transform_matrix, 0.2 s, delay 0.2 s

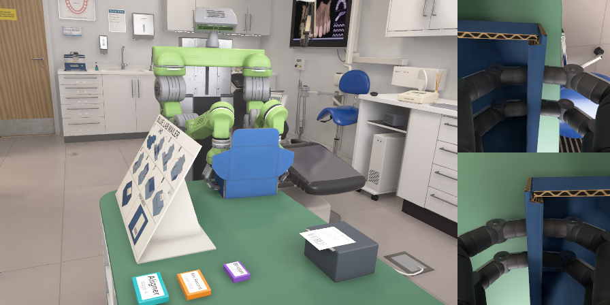R 551 -93 757, 0 0 -100, 0 100 0, 4, tips 19 -9 128, 18 11 128, -18 11 129, -18 -10 129. L 554 89 763, 1 0 -100, 0 100 0, 5, tips 20 10 128, 18 -11 127, -18 -11 127, -18 10 128. Base. Camera 1678 -405 1216, -92 28 -27, 28 96 3
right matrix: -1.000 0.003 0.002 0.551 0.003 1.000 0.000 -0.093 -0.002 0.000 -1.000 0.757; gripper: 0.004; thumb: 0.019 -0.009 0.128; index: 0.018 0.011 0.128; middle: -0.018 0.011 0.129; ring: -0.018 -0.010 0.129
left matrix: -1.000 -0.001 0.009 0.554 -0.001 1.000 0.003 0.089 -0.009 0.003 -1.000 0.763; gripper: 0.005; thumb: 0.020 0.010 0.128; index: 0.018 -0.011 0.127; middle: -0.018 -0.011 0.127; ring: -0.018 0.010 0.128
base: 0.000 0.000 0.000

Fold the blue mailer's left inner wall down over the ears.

right matrix: -1.000 -0.004 -0.001 0.551 -0.004 1.000 0.003 -0.091 0.001 0.003 -1.000 0.756; gripper: 0.000; thumb: 0.018 0.005 0.118; index: 0.018 -0.012 0.110; middle: -0.018 -0.012 0.110; ring: -0.018 0.016 0.109
left matrix: -1.000 -0.005 0.003 0.554 -0.005 1.000 -0.001 0.087 -0.003 -0.001 -1.000 0.761; gripper: 0.000; thumb: 0.018 -0.003 0.118; index: 0.018 0.010 0.113; middle: -0.018 0.011 0.111; ring: -0.018 -0.014 0.110
base: 0.084 -0.024 0.088
